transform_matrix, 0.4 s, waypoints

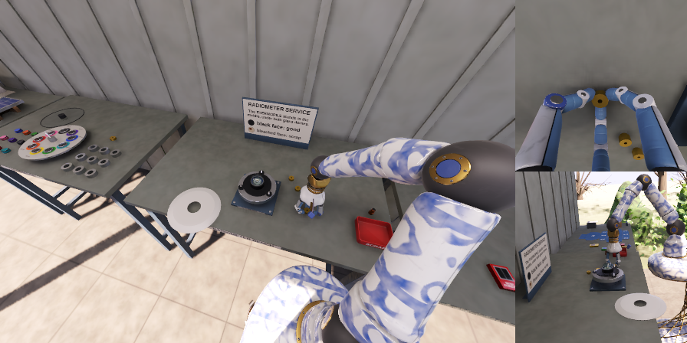R 436 90 16, -1 0 -100, 49 87 -1, 18, tips 0 -18 146, 15 8 146, -14 8 146. Base. Head 17 48. Camera 15 173 673, 64 19 -74, 29 -96 0
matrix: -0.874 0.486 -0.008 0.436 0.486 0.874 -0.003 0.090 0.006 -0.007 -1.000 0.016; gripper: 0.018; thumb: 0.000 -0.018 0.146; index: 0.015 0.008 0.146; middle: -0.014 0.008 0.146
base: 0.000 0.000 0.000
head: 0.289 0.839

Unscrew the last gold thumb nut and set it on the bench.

matrix: -0.875 0.484 -0.007 0.436 0.485 0.875 -0.003 0.090 0.005 -0.006 -1.000 0.016; gripper: 0.019; thumb: 0.000 -0.020 0.146; index: 0.016 0.008 0.146; middle: -0.016 0.008 0.146
head: 0.287 0.839
